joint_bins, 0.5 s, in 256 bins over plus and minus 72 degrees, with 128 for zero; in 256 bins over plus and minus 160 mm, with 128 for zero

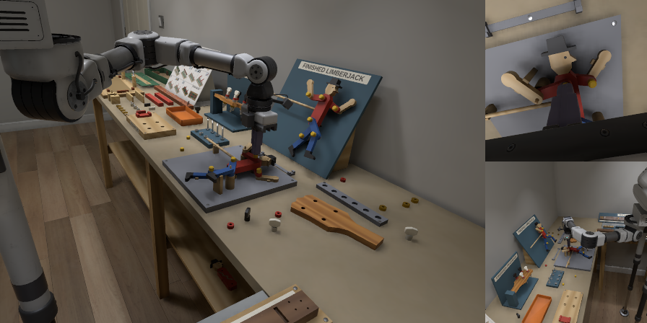R joints -41 99 92 109 82 85 120, 701 -111 88, 1 0 -100, -13 -99 0, 0. Torso joints 636. Base. Camera 122 -712 440, 60 68 -43, 77 -64 5

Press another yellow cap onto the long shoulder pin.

120 133 122 130 121 131 115 1 128 128 128 128
